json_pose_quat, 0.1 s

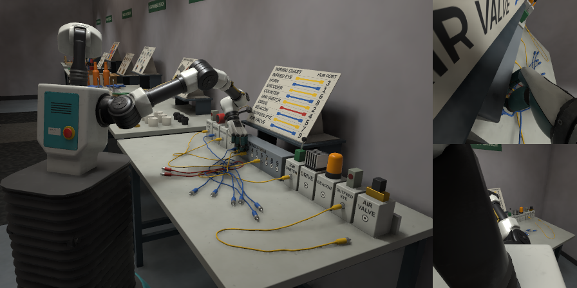R 438 -549 52, -2 1 -100, -79 -62 1, 9, tips 14 33 124, 24 56 125, 6 57 125, -10 43 56, -22 42 51. Base. Camera -1011 -793 522, 93 23 -29, 25 -97 3
{"arm": {"position": [0.438, -0.549, 0.052], "rotation": [0.001, -0.900, 0.436, 0.010], "gripper": 0.009, "thumb": [0.014, 0.033, 0.124], "index": [0.024, 0.056, 0.125], "middle": [0.006, 0.057, 0.125], "ring": [-0.010, 0.043, 0.056], "little": [-0.022, 0.042, 0.051]}, "base": [0.000, 0.000, 0.000]}

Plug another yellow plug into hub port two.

{"arm": {"position": [0.439, -0.549, 0.052], "rotation": [-0.005, -0.900, 0.436, -0.008], "gripper": 0.000, "thumb": [0.022, 0.060, 0.113], "index": [0.021, 0.042, 0.119], "middle": [0.005, 0.044, 0.118], "ring": [-0.010, 0.044, 0.056]}}
